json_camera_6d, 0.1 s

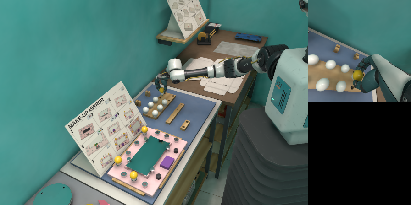R 49 -81 1606, 8 80 60, -66 -41 63, 28, tips 15 25 124, 24 68 125, 6 68 125, -10 42 56, -22 42 51. Base. Camera 1024, -3 -80 -60
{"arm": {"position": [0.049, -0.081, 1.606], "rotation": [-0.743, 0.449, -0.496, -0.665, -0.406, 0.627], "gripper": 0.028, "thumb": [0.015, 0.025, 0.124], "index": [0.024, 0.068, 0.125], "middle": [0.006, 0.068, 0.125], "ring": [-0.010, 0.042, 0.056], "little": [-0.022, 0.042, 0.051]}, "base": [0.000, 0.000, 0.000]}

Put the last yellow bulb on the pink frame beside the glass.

{"arm": {"position": [0.044, -0.054, 1.555], "rotation": [-0.662, 0.498, -0.561, -0.743, -0.335, 0.579], "gripper": 0.014, "thumb": [0.016, 0.039, 0.121], "index": [0.023, 0.059, 0.123], "middle": [0.006, 0.061, 0.123], "ring": [-0.010, 0.042, 0.056], "little": [-0.021, 0.042, 0.051]}, "base": [0.000, 0.000, 0.000]}
